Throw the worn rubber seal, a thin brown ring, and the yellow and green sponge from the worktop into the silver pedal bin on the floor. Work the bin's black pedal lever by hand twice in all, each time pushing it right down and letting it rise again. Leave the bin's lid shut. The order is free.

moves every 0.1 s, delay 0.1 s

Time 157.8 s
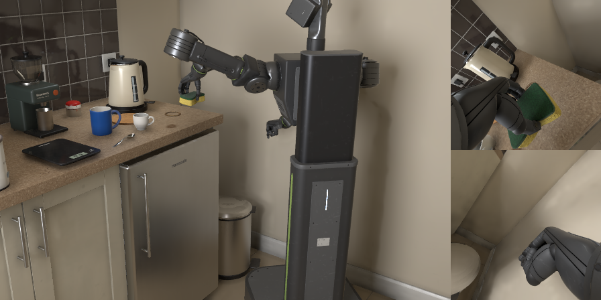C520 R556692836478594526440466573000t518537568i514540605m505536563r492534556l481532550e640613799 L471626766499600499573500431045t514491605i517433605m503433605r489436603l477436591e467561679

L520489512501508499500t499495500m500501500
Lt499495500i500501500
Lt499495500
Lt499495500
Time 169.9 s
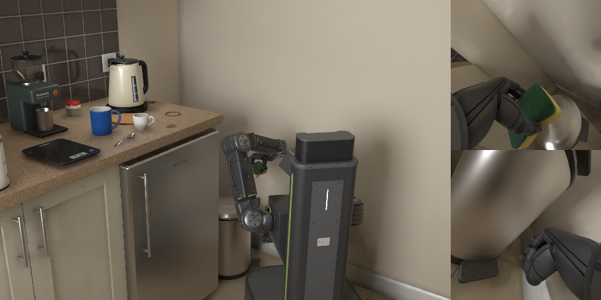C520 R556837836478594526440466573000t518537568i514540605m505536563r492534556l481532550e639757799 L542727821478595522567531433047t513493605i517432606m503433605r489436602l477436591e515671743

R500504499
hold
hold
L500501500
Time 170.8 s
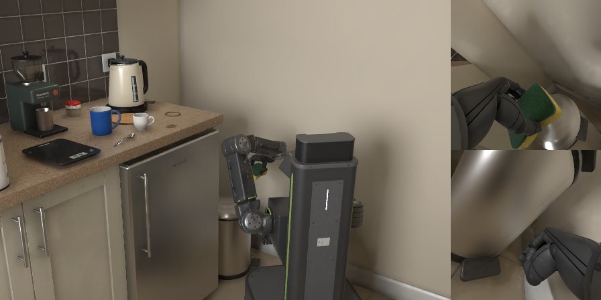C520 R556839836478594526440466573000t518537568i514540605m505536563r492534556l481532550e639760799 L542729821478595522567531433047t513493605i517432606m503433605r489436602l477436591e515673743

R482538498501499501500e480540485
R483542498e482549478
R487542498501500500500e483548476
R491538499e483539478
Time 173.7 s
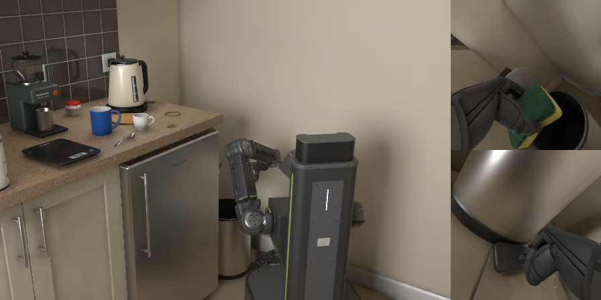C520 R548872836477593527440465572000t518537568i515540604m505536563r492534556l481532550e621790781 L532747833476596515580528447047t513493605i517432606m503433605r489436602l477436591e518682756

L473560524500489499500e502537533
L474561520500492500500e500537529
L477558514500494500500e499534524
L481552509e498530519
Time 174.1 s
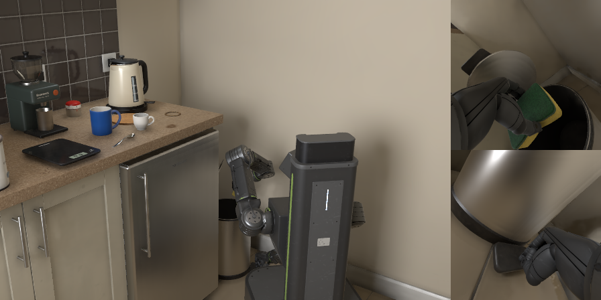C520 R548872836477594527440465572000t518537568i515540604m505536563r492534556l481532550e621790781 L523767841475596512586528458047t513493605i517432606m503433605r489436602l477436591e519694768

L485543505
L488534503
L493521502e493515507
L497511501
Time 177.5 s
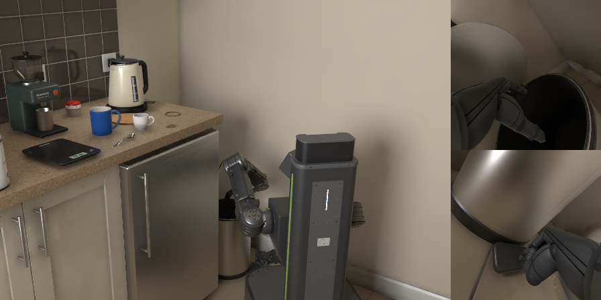C520 R548872836477593527440465572000t518537567i515539604m505536563r492534556l481532550e621790781 L518782843475596511587527459075t512504605i517417606m504417605r489417602l477418589e516705774

R502509498 L500499500
Ri500499499 L507491499
Ri501495498 L516481497
Ri500498499 L526469494
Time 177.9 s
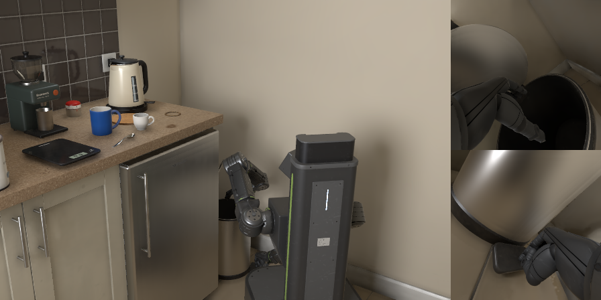C520 R547872836477593527440464572000t518537567i515540604m505536563r492534556l481532550e621790781 L519781842475596511587527459075t512504605i517417606m504417605r489417602l477418589e516704774

Ri500497499 L531459491e514477489
Ri501492497 L530452486499501499500e515469483
Ri502491497 L527447481498502498500e513462476
R502507498i501493498 L520445475498503496500e505459469
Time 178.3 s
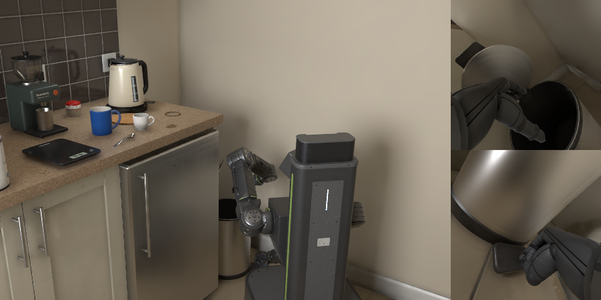C520 R547872836477593527440464572000t518537567i515539604m505536563r492534556l481532550e621790781 L528767839476596512587527459075t512504605i517417606m504417605r489417602l477418589e520697770

R502504497i502491496 L514444470497504495500e496459463
R500502496i500490495 L505444466496505493500e486461458
R502498498i502490495 L499444463495506493500e480464454
R501495499 L496445461495506492500e477467452
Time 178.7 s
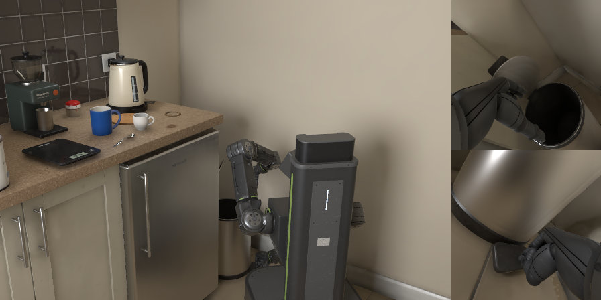C520 R548872836478594527440465572000t518537567i515536603m505536563r492534556l481532550e621790781 L533749829482598510586520454075t512504605i517417606m504417605r489417602l477418589e520684759

R501491500i501496498 L494446460495506492500e478472450
R500488500 L494448461495506493500e481476452
R500489500 L494453463495506493500e485480454
R500490499 L495459468496505494500e490484460
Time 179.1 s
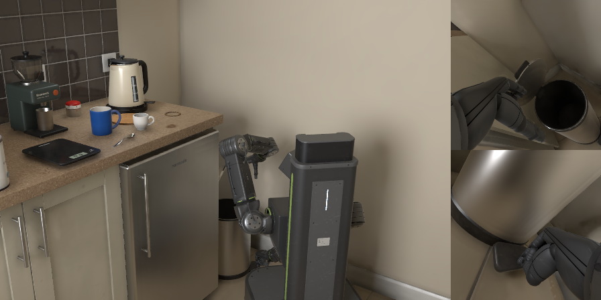C520 R548869836478594527440465572000t518537567i516531600m505536563r492534556l481532550e624788783 L531731816491599506584511447075t512504605i517417606m504417605r489417602l477418589e513673742

R500491500 L496467474496504495500e494488467
R500492500 L497478483e497493479
R500493500i500500499
R500493500i500501500
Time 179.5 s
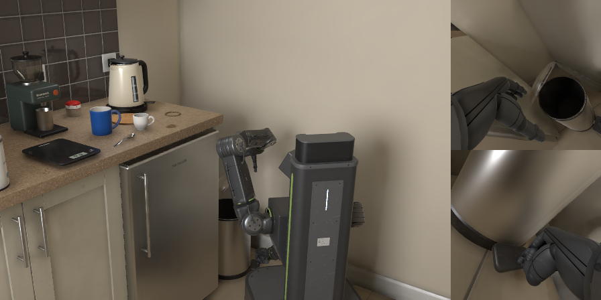C520 R548866836478594527440465572000t518537567i516531600m505536563r492534556l481532550e625786785 L530721808497600503582504443075t512504605i517417606m504417605r489417602l477418589e510669730

R500492500i499505503 L500498499
R501486500i498509505
R503479499e511484513
R506470500e517477517
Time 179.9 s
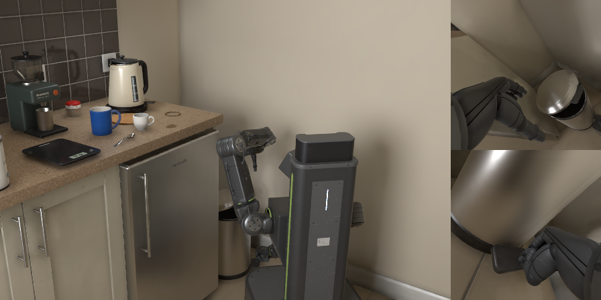C520 R548863836478594527440465572000t518537567i515538604m505536563r492534556l481532550e627784787 L530720808497600502582504443075t512504605i517417606m504417605r489417602l477418589e510669729

R509462500e521471519
R514457501e526467519
R517454501i500501500e528464518
R518457502
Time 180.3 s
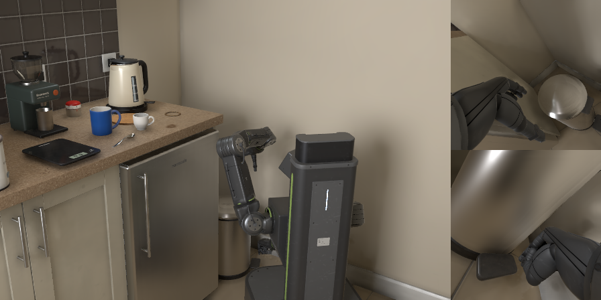C520 R551851836478594527440465572000t518537567i515539604m505536563r492534556l481532550e634775793 L530720808497600502582504443075t512504605i517417606m504417605r489417602l477418589e510668729

R517463502
R512475502
Ri500501501
L500500499
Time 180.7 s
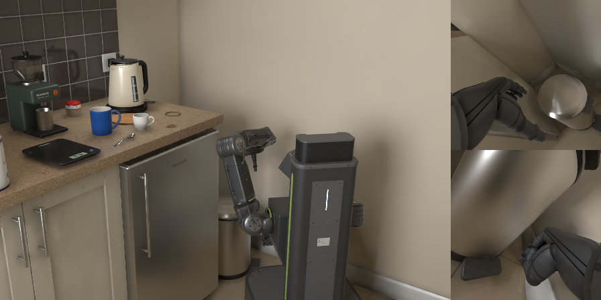C520 R556839836478594527440465572000t518537567i515538604m505536563r492534556l481532550e642766797 L530720808497600502582504443075t512504605i517417606m504417605r489417602l477418589e510669729

hold
Ri499502501
hold
Ri500501500
hold
R499500500 L500499499
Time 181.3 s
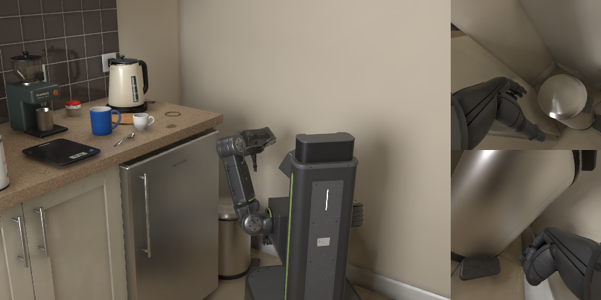C520 R557839837478594527440466572000t518537567i515540604m505536563r492534556l481532550e643765797 L530720808497600502582504443075t512504605i517417606m504417605r489417602l477418589e510669729

hold
Ri500501500
hold
Ri500501500
Ri499500500
hold
Ri500501501 Lm500501500
Ri500502501 Lt500501499i499498499m499510500r500505500l500499500
Lt500503499i497496499m500531488r500525496l501514504
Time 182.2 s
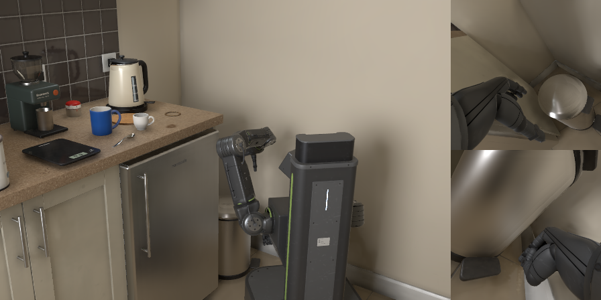C520 R556839837478594527440466572000t518537567i515538604m505536563r492534556l481532550e642765797 L530720808497600502582504443075t512504605i517417606m504417605r489417602l477418589e510669729

Lt500505499i496495499m501543469r501544478l504539497
Lt500506499i496496499m502534461r502543458l506549475
Li498498499m501517472r501526461l504535459
Lr501507474l502513466
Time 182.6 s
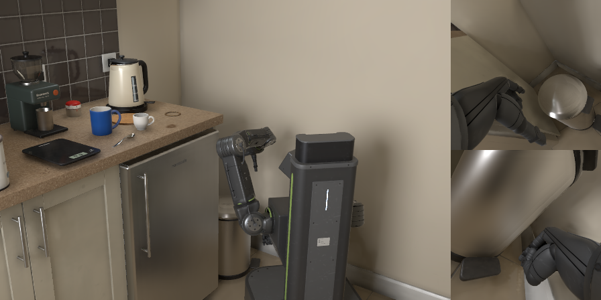C520 R556839837478594527440466572000t518537567i515540605m505536563r492534556l481532550e642765797 L530720808497600502582504443061t512509604i514412604m504459578r491459582l481455586e510669729

Lm500502494r500500491l500500482
Lm500500496r500499497l500500496
Lr500500498l500500498
L500498499
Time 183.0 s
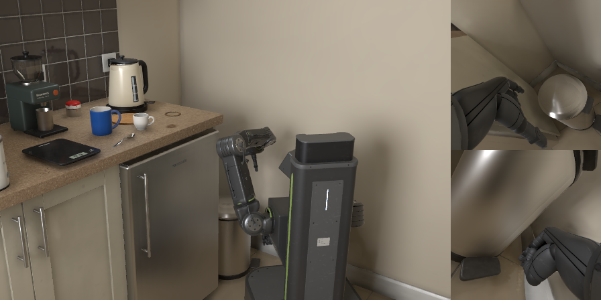C520 R556839837478594527440466572000t518537567i515540605m505536563r492534556l481532550e642765797 L530720808497600502582504443061t513511603i513411604m505464564r491466557l482468552e510669729

R500496499 L500496499
R500493499e499493500 L500493499e501493500
R500488500e499488500 L501489499l500499499e501488501
R500484500e499484500 L501484499e501483501
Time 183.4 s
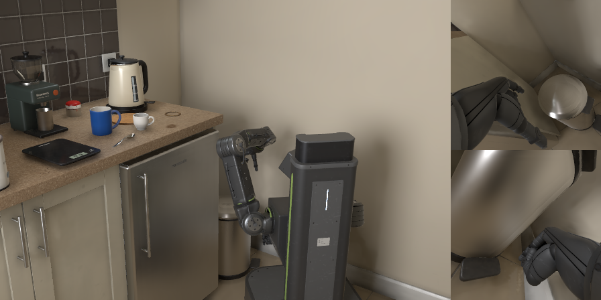C520 R556838836478594527440466572000t518537567i515540605m505536563r492534556l481532550e643764797 L530719808497600502582504443061t513511603i513411604m505463563r492466556l482468551e510668729

R500481500e499481500 L501481500e500481501
R500477500e500478500 L500477500e500478501
R500472500e500474500 L500473500e500475501
R500469500e501471501 L500469499e500473500
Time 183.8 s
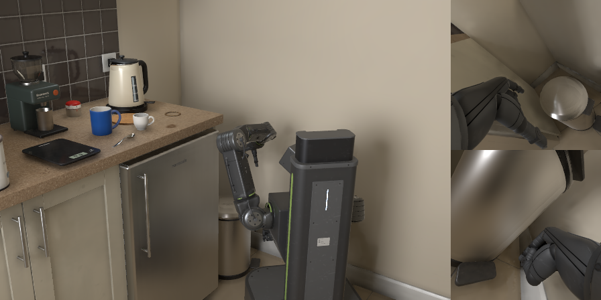C520 R556832837478594527440466572000t518537567i515540605m505536563r492534556l481532550e642758797 L530714808497600502582504443061t513511603i513411604m505463563r492466555l482467550e510662729

R500467500e501469501 L500467499e500473500
R500469499e501471501 L500469499e500473500
R500470499e501472500 L500471499e500474501
R500472500e500474500 L500472499e500474501
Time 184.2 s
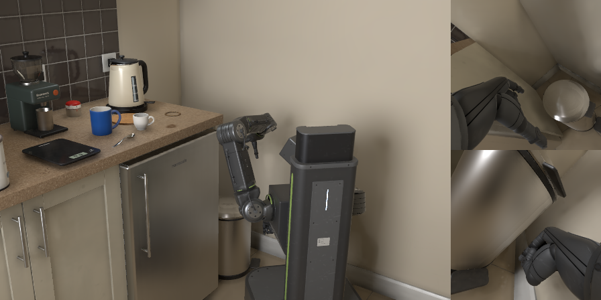C520 R556822837478594527440465572000t518537567i515540605m505536563r492534556l481532550e643748798 L530703808497600502582504443061t513511603i513411604m505463563r492466555l482467550e510653729

R500473500e500474500 L500473499e500474501
R500474500e499475500 L500474499e500474501
R500474500e500474500 L500474499e500474501
R500474500e499475500 L500474500e500474501
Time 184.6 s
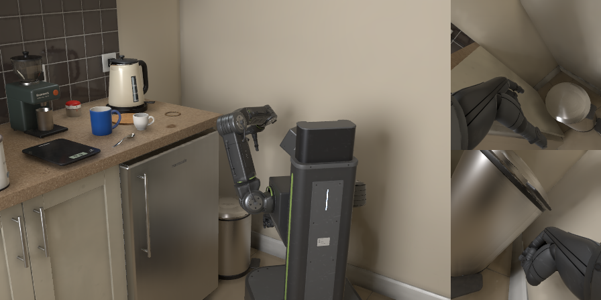C520 R556813837478594527440466572000t518537567i515540605m505536563r492534556l481532550e643739798 L530694808497600502582504443061t513511603i513411604m505463563r492466555l482467550e510644729

R500473499e500474500 L500473500e500474501
R500473499e500474500 L501473499e500474501
R500473499e500474500 L501474499e500474501
R501474500e500474500 L500474499e500474501
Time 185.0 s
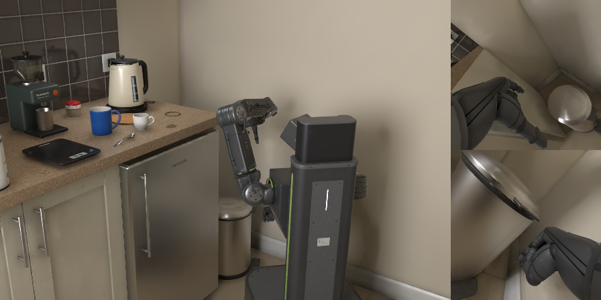C520 R556804836478594527440466572000t518537567i515540605m505536563r492534556l481532550e643730798 L530685808497600502582504443061t513511603i513411604m505463563r492466555l482467550e510635729

R500474500e499475500 L500474499e500474501
R500472500e500474500 L500472499e500474501
R500472499e500474500 L500472499e500474501
R500472500e500473500 L500473499e500474501
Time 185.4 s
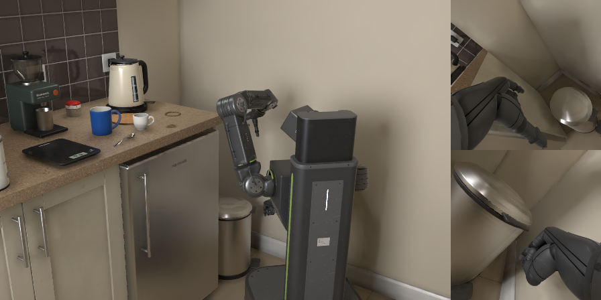C520 R556796837478594527440466572000t518537567i515540605m505536563r492534556l481532550e643722798 L530677808497600502582504443061t513511603i513411604m505463563r492466555l482467550e510627729

R500473500e499474500 L500474499e500474501
R500474500e499474500 L500474499e500474501
R500474499e499474500 L501474499e500474502
R500474499e500475500 L501474499e500474502
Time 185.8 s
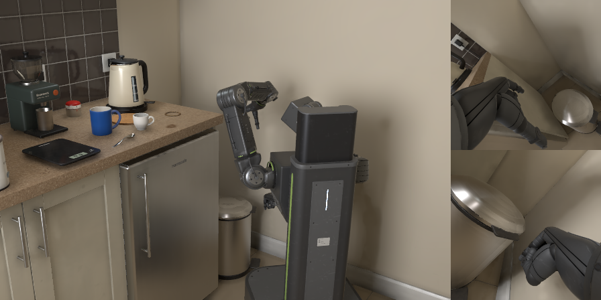C520 R556787837478594527440466572000t518537567i515540605m505536563r492534556l481532550e643713798 L530668808497600502582504443061t513511603i513411604m505463563r492466555l482467550e510618728

R500474499e500475500 L500474500e500474502
R500472500e500474500 L500472500e500474501
R501472500e500473500 L500472499e500474501
R500473500e500474500 L500473499e500474501
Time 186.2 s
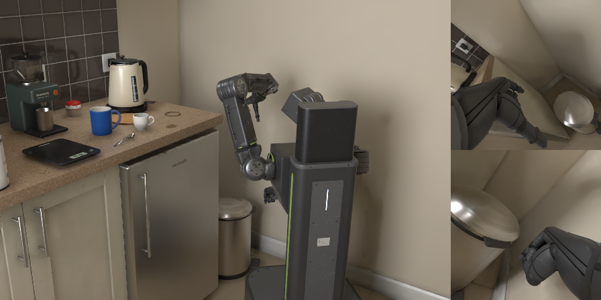C520 R556778836478594527440466572000t518537567i515540605m505536563r492534556l481532550e643704798 L530659808497600502582504443061t513511603i513411604m505463563r492466555l482467550e510609729

R500473499e500474500 L500473499e500474501
R500474499e499475500 L500474499e500474501
R500473499e499474500 L501473499e500474501
R501473500e499474500 L501473499e500474501
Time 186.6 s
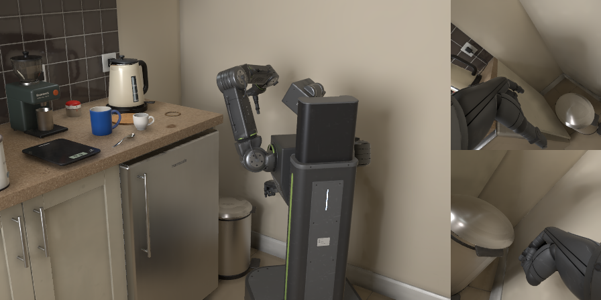C520 R556769836478594527440466572000t518537567i515540605m505536563r492534556l481532550e643695798 L530650808497600502582504443061t513511603i513411604m505463563r492466555l482467550e510600729

R500473500e499474500 L500473499e500474501
R500474500e499474500 L500474499e500474501
R500473499e499474500 L500473499e500474501
R500473499e500474500 L500473499e500474501
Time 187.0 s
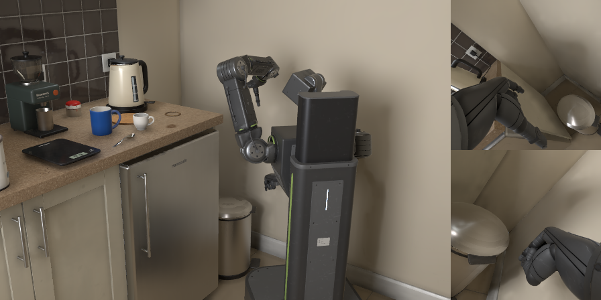C520 R556760837478594527440466572000t518537567i515540605m505536563r492534556l481532550e643686798 L530642808497600502582504443061t513511603i513411604m505463563r492466555l482467550e510591729

R500473499e500474500 L500473499e500474501
R500473500e500474500 L500474499e500474501
R500473500e500474500 L501473499e500474501
R500474500e500474500 L501474499e500474502
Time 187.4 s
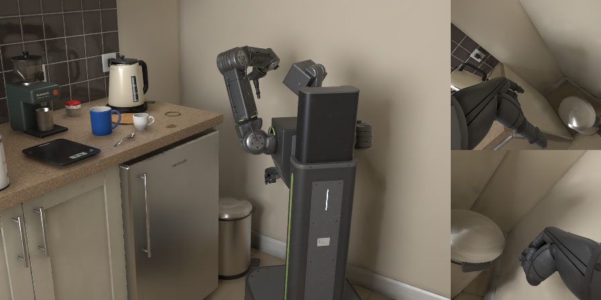C520 R556752837478594527440466572000t518537567i515540605m505536563r492534556l481532550e643678798 L530633808497600502582504443061t513511603i513411604m505463563r492466555l482467550e510583728

R501475499e499475499 L501475499e500474502
R500477499e499477499 L500478499e500474502
R500480499e498480499 L500481499e500476502
R500484499e498484499 L500484499e500481502
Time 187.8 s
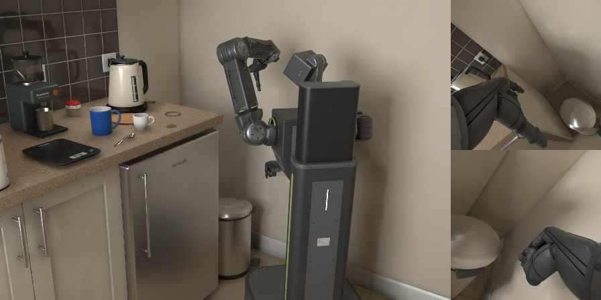C520 R556743837478594527440466572000t518537567i515540605m505536563r492534556l481532550e643669797 L530625808497600502582504443061t513511603i513411604m505463563r492466555l482467550e510574729

R500489499e499489500 L500488499e500488502
Le500494501
R500496500
hold
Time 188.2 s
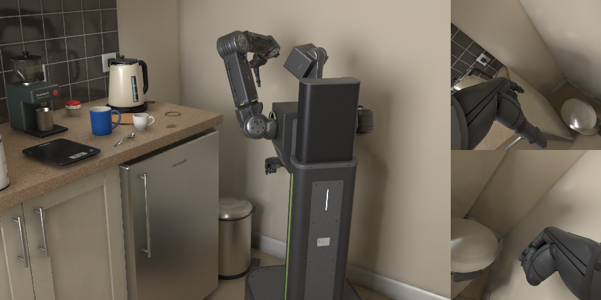C520 R556740837478594527440466572000t518537567i515540605m505536563r492534556l481532550e642665797 L530621808497600502582504443061t513511603i513411604m505463563r492466555l482467550e510569729

hold
hold
R501499499
R501497499 L501496499
R500491499e500492500 L501491499e500492502
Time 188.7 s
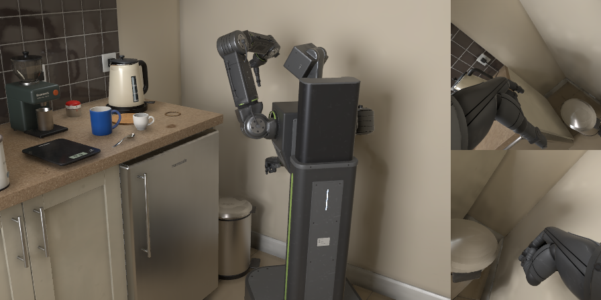C520 R556739837478594527440466572000t518537567i515540605m505536563r492534556l481532550e642665797 L530620808497600502582504443061t513511603i513411604m505463563r492466555l482467550e510568729

R500482499e499483500 L501483499e500483502
R500473499e499475500 L500474499e499476501
R500467499e501470501 L500467499e500473501
R500467500e501469501 L500466499e500473501
